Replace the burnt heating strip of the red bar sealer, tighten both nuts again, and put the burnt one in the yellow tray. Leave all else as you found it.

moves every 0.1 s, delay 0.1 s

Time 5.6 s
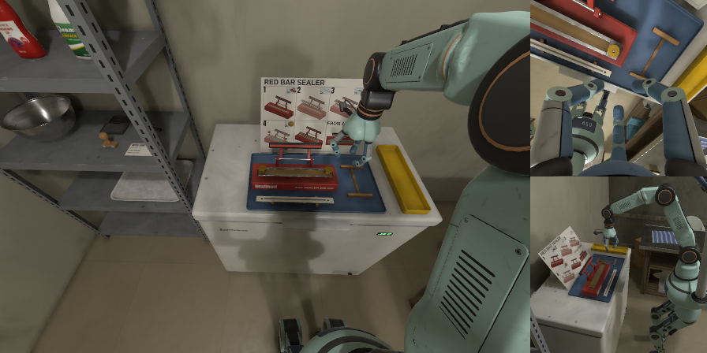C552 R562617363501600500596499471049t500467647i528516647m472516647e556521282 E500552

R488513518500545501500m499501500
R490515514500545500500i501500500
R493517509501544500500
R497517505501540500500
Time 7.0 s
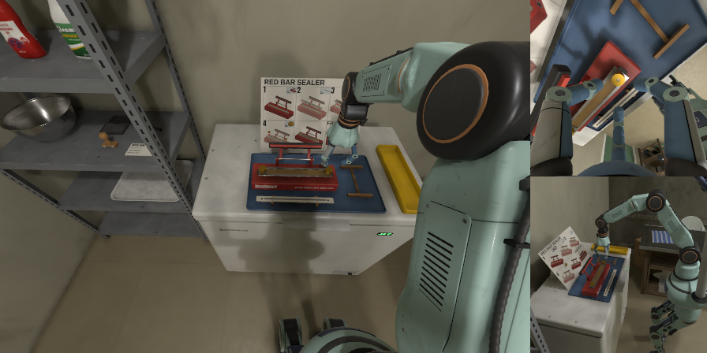C552 R557630369500600500515500401051t500466647i529517647m471517647e555528292 E500552

R500517500t500505500m504497500
R499517501501500499500t500505500i495497500m505498500
R499518501t500505500i495497500m505498500
R500517500500500500500t500505500i495497500m505498500
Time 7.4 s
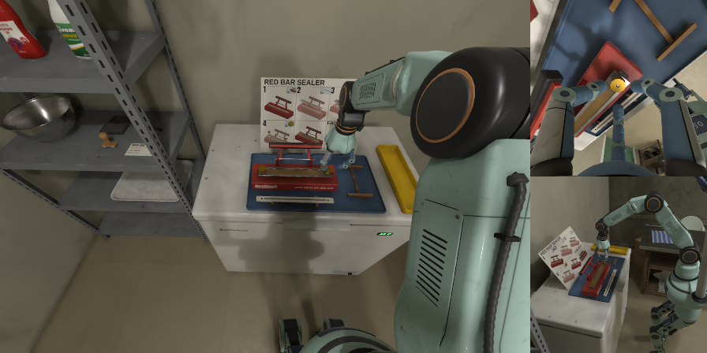C552 R557637369500600500515500401038t500473647i523513647m476514647e554530295 E500552

R500515500t500505500i495497500m504497500
R500512500t500505500i495497500m504497500
R500507500t500505500i495497500m504497500
R500502500t500505500i495497500m502499500
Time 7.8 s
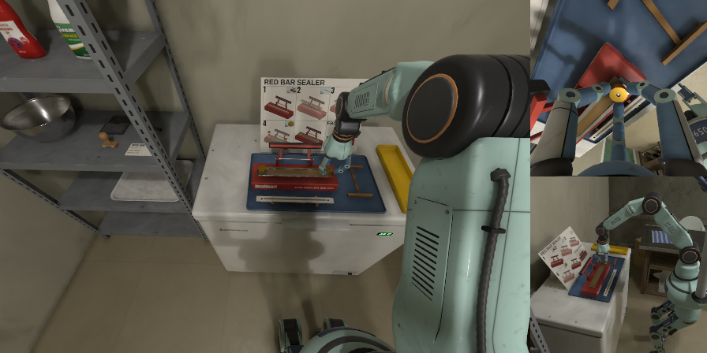C552 R557643369500600500515500401026t500480647i517510647m481511647e555532297 E500552

Rt500501499i498499499m502499499
Rt500507496i490494494m510494495
Rt500513493i483490489m518490490
Ri485491491m517491491
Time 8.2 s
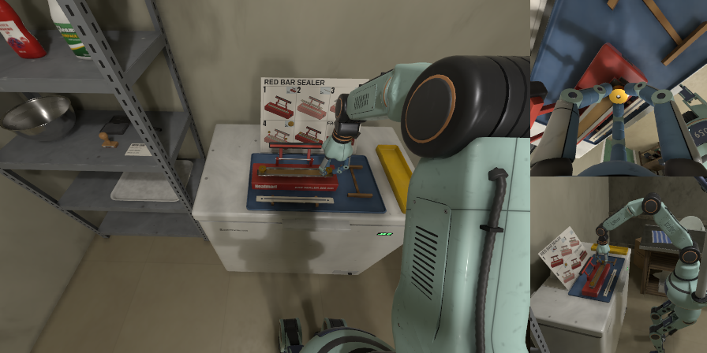C552 R557643369500600500515500401021t500482646i515509646m482509646e555532297 E500552

R500500500t500512495m516492492
R500501500500499500500
R500501500500490500500
R500501500500481500500
R500501500500475500500t500513494i484490490m518492491
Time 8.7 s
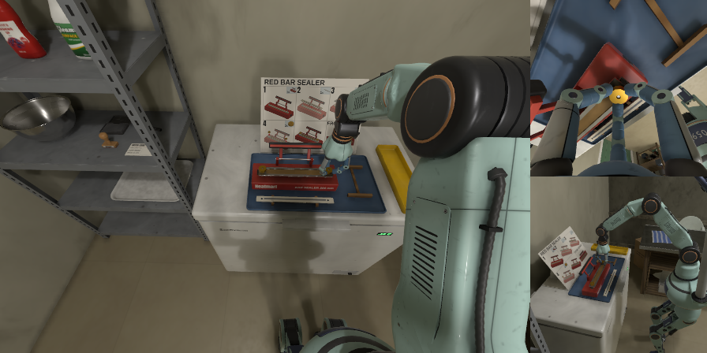C552 R557644369500600500525500403021t500482646i515510646m481508646e555532297 E500552

R500501500500471500500t500514493i483487489m521493489
R500500500500468500500t500516492i482484488m524493488
R500500500500465499500i484482488m525495488
R499500500500463499500i486480488m525496488
